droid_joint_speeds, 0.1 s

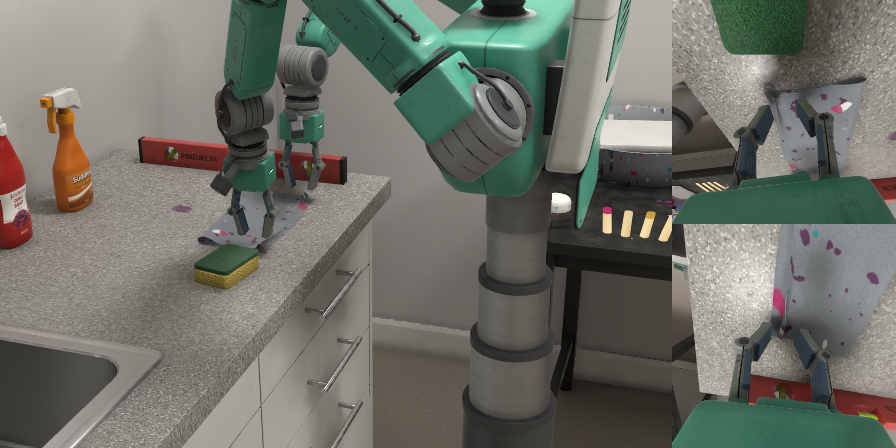R joints 119 22 48 115 -72 -48 -16, 428 -118 947, 0 11 -99, 100 4 0, 30. L joints 138 -4 23 115 -20 -22 -49, 424 112 948, 1 -10 -99, 100 4 0, 30. Torso joints 354. Base. Camera -242 1584 1628, 31 -87 -39, -94 -33 -2

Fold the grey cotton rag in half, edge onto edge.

[0.01, 0.03, 0.04, -0.02, 0.04, -0.06, -0.05, 0.75, 0.04, 0.04, 0.02, -0.01, 0.01, -0.07, -0.01, 0.74, 0.000, 0.000, 0.000, 0.00]
